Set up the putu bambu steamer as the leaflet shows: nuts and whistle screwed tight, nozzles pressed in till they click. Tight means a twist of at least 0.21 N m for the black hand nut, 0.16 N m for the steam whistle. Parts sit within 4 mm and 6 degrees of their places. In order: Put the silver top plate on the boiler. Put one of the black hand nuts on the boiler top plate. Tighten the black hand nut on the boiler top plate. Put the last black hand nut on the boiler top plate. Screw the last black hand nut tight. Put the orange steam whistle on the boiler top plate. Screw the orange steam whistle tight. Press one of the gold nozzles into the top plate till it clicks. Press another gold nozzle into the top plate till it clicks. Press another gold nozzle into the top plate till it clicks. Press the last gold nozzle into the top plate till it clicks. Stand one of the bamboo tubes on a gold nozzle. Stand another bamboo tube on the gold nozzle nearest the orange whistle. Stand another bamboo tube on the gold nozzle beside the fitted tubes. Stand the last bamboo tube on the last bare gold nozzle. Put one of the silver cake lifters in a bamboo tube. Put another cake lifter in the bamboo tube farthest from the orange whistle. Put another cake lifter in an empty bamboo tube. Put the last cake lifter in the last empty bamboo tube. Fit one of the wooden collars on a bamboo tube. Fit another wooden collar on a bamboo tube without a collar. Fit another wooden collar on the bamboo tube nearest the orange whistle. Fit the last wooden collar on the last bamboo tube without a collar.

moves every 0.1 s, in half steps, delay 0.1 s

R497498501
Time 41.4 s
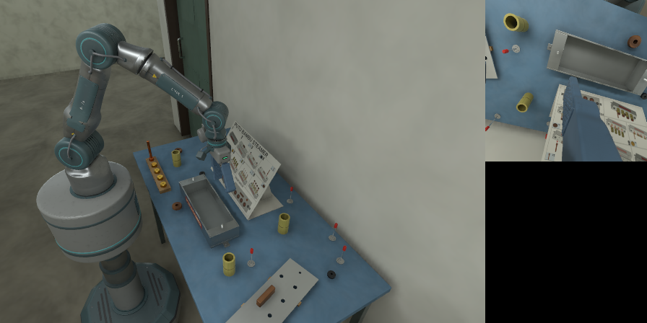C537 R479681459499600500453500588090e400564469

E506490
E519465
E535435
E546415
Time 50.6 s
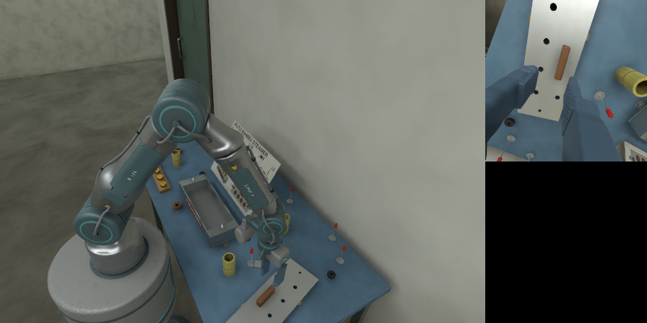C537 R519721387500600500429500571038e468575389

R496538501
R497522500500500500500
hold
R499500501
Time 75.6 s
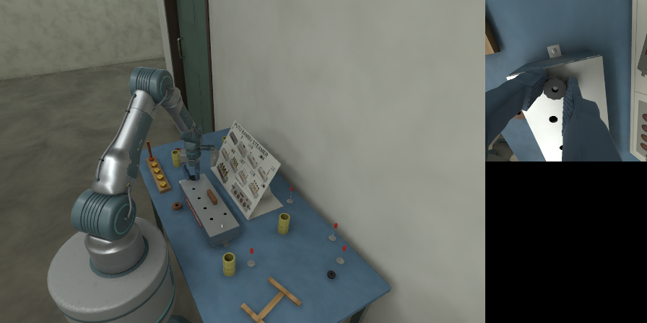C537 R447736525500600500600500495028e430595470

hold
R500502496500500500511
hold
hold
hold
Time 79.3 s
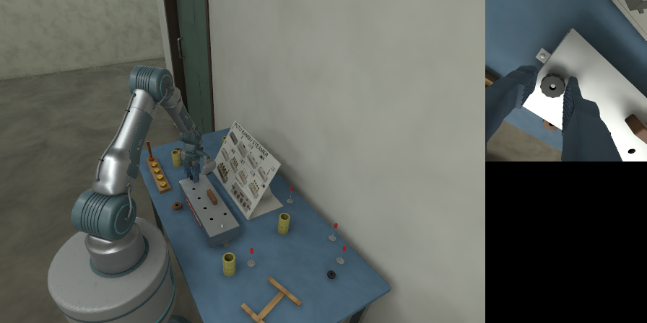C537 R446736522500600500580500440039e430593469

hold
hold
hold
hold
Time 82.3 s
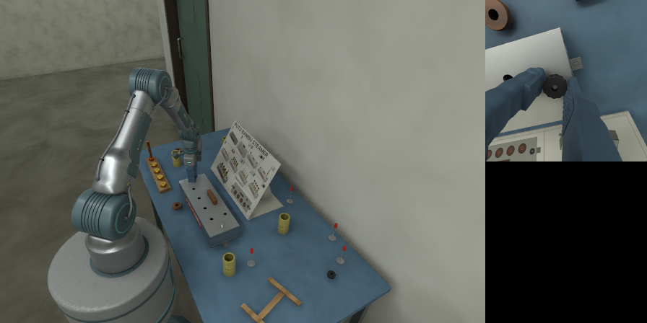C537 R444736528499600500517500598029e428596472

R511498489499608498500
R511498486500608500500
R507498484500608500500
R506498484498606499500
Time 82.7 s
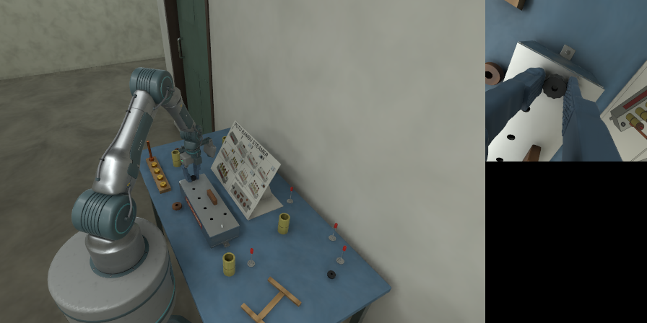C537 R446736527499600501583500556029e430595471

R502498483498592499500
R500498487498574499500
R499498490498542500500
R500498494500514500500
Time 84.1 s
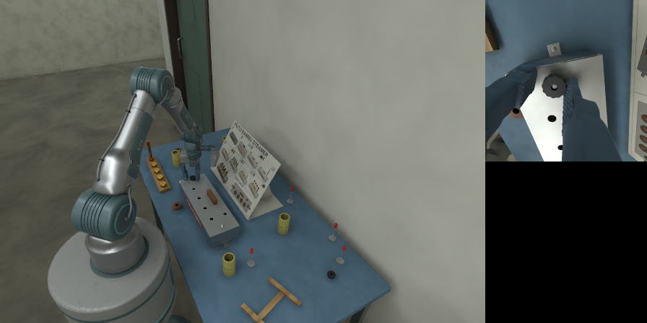C537 R447736525500600500600500503039e430594470

R496498512500400500500
R490496511500392500500
R487496511500392500500
R485496508501392499500
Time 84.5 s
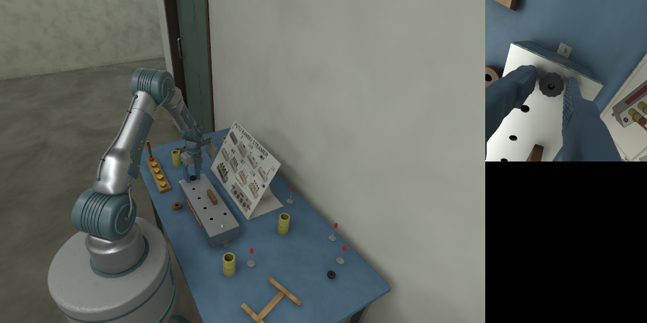C537 R447736528500600500574500567039e430596471

R484496505502392499500
R482496500500392500500
R483498496500392500500
R484498495500392500500
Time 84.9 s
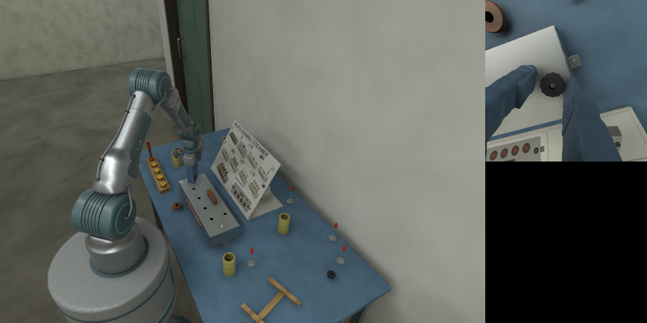C537 R444736529501600500503500600039e428596472

R483496491500394500500
R485496488500394500500
R488496485500392500500
R490498485500392500500
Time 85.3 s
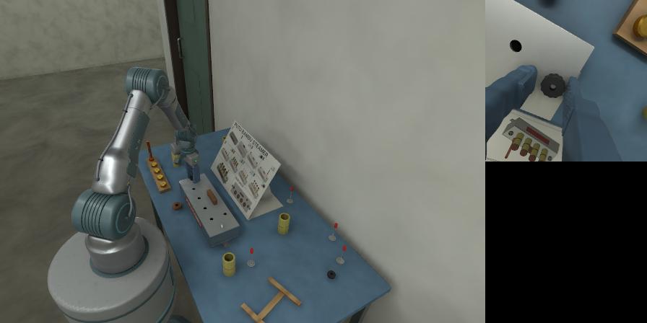C537 R440736528501600500430500572039e426595472

R492498481500392500500
R496498480500392500500
R500496480500392500500
R504496482498392500500
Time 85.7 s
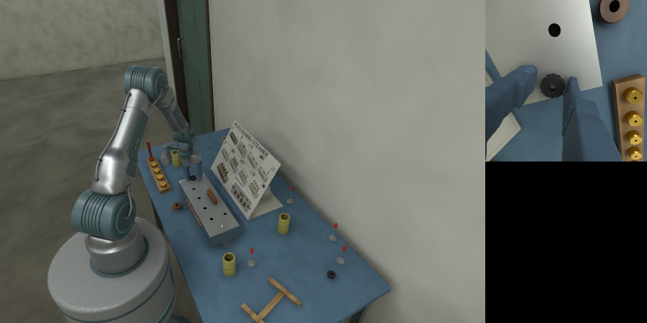C537 R439736525500600501400500499039e425593470

R506498483498392500500
R510498482500394500500
R513496485501394498500
R514496489501392499500
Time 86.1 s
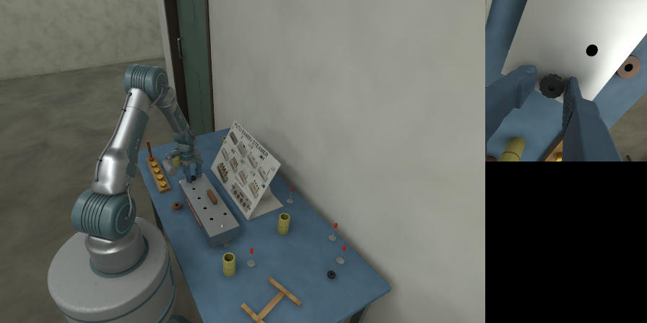C537 R440736521500600500431500427039e427592469

R515498493499392498500
R516498496499392498500
R516498499500392498500
R516498501500392500500
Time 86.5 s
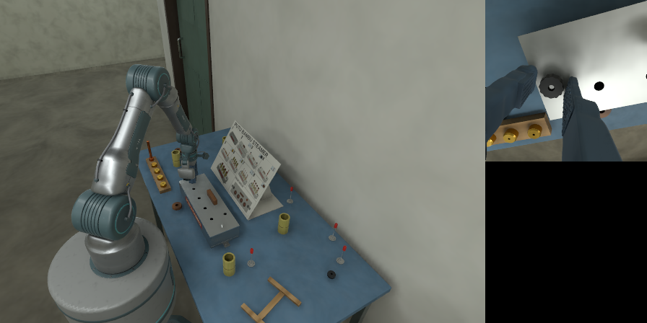C537 R444736520500600500505500400039e429592469

R514496503500394500500
R510496507501408498500
R503496510501428498461
R500498506500458500500
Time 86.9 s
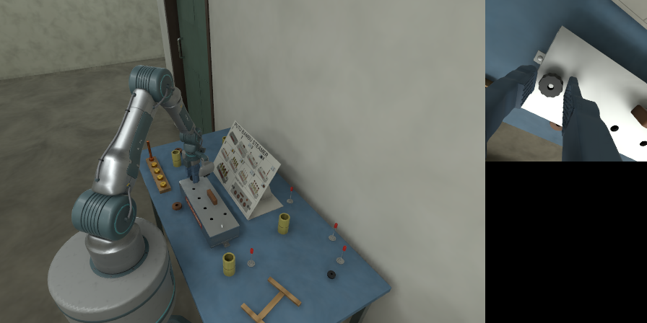C537 R447736521500600500572500431039e430593469

hold
hold
hold
hold
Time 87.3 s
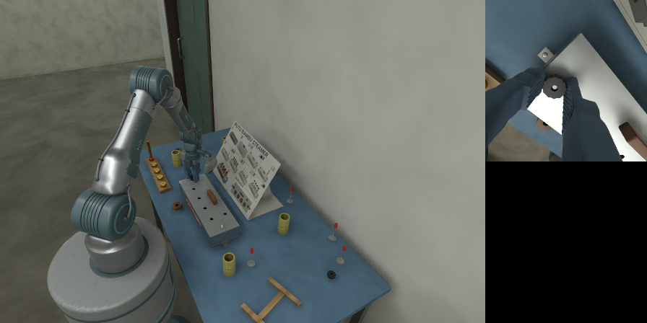C537 R446736523500600499584500446030e430594469

R498496494503530501500
R495496492503562501500
R492496489501588502500
R490496490501602501500
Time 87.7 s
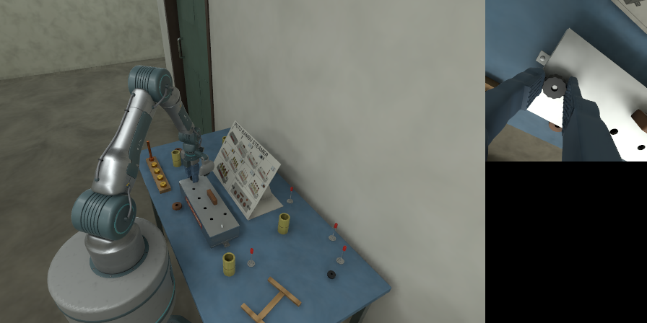C537 R446736522500600500565500424030e430593469

R489496492500608503500
R487496494501610503500
R486496497502610502500
R488496500502610502500
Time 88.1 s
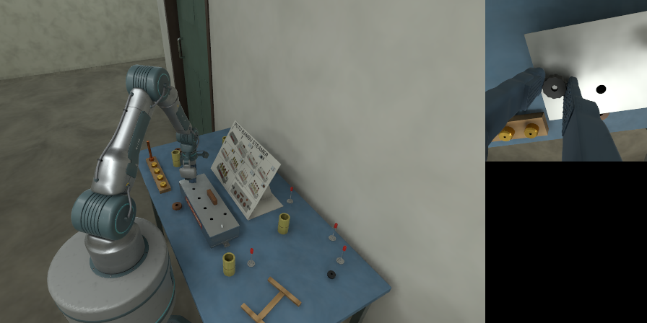C537 R443736521500600500491500400030e428592469

R488496502502610502500
R489496505501610502500
R493496507501610502500
R494496509501610501500
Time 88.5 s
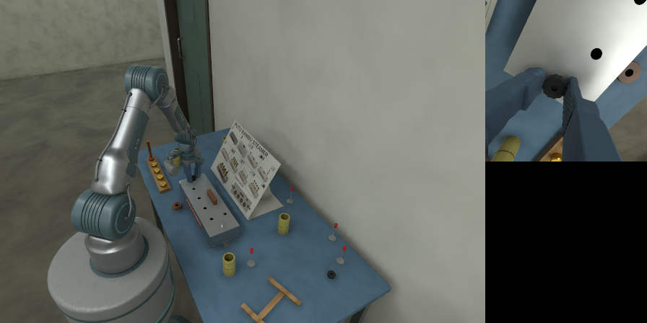C537 R440736522500600499422500437029e427593470

R498496511502610501500
R500496511502610501500
R502496511502610500500
R504496510502610500500
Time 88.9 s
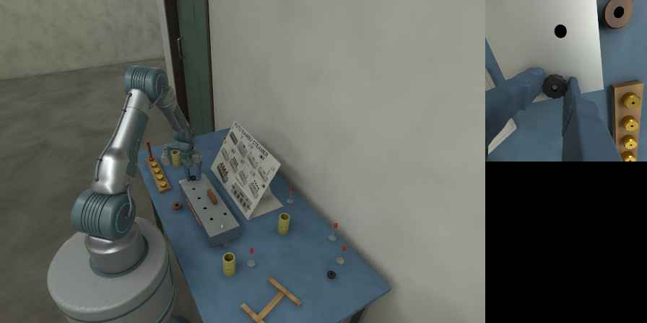C537 R440736525500600499401500512029e426594471

R508496508502610500500
R510496507502610499500
R514496505502610499500
R514496502503610500500
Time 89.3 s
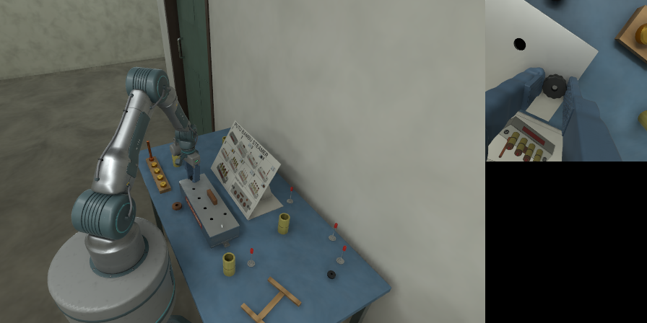C537 R441736528500600499440500580029e426595472

R514496499502610501500
R516496497500608500500
R515496494500608498500
R515496491500610498500
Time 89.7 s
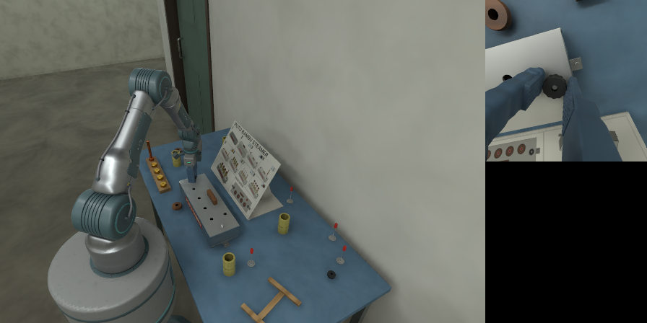C537 R444736528499600500516500599029e428596472

R513496488499610498500
R512496487500608500500
R510496484500608500500
R507496482498606499500
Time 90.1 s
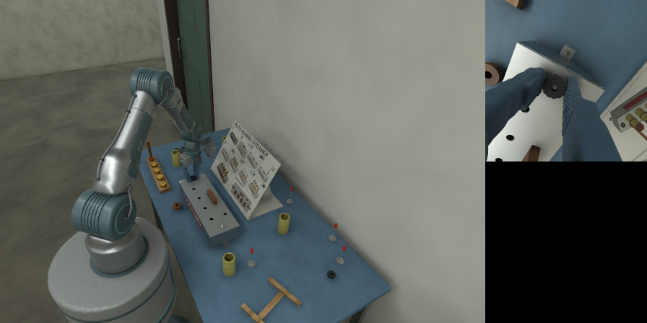C537 R446736527499600501583500556030e430595471

R504496484498594499500
R502496486498576499500
R501496490498544500500
hold
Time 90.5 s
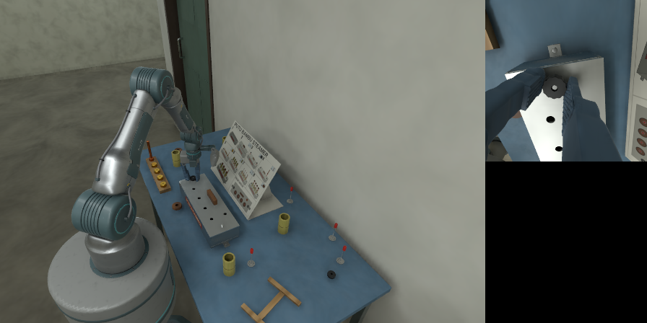C537 R447736525500600500600500498030e430594470

hold
hold
R500496496500502500510
hold
hold
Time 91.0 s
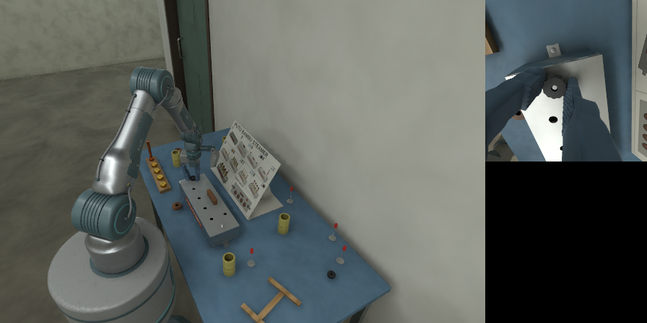C537 R447736525500600500600500495030e430594470

hold
R502498500500484500500
R504498504500456500500
R504498508500430500500
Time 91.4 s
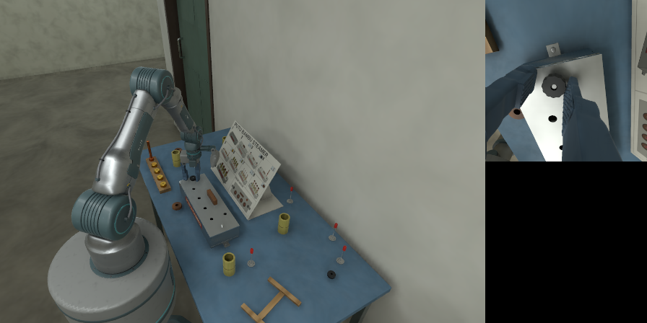C537 R447736525500600500600500499040e430595470

R499498512500410500500
R493496513500398500500
R488496512500394500500
R485496507503396500500
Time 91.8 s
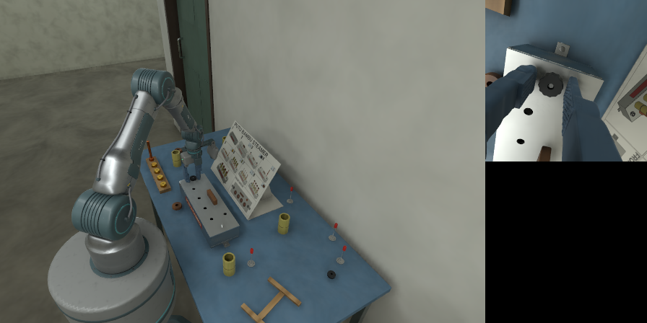C537 R447736527500600499582500558040e430596471

R486496505503396500500
R483496503500394500500
R481498501500394500500
R481498497500394500500
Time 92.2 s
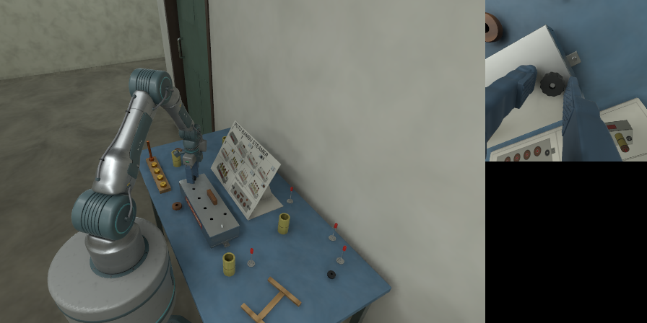C537 R444736529500600500517500599040e428596472

R484496494500396500500
R486496491500396500500
R486498487500394500500
R487498484500394500500
